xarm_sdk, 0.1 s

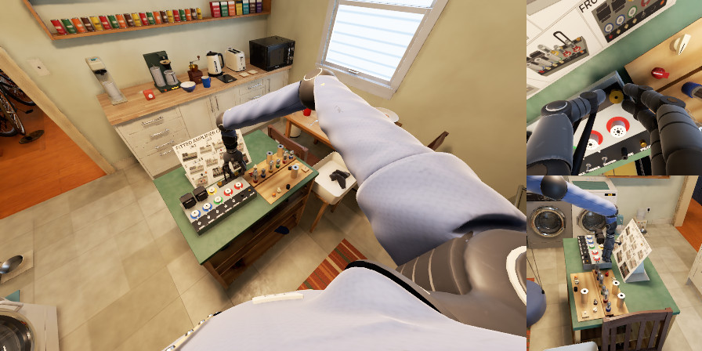R 886 -66 929, 0 -1 -100, -19 -98 1, 28, tips 0 -26 177, 15 24 178, -15 24 178. Base. Head -17 49. Camera 150 -12 1736, 62 -20 -76, -29 -96 1
arm.set_servo_cartesian([886.4, -66.2, 928.8, 179.6, -0.2, -11.1])
arm.set_gripper_position(156)
arm.move_thumb(0.0, -26.1, 176.7)
arm.move_index(15.2, 24.4, 177.8)
arm.move_middle(-15.2, 24.2, 178.0)
base.move(0.0, 0.0, 0.0)
head.move(-16.9, 48.5)

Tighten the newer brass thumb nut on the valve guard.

arm.set_servo_cartesian([886.3, -66.2, 929.0, 179.6, -0.2, -10.7])
arm.move_thumb(0.0, -26.7, 176.6)
arm.move_index(15.2, 25.1, 177.8)
arm.move_middle(-15.2, 23.7, 177.9)
base.move(0.0, 0.1, 0.0)
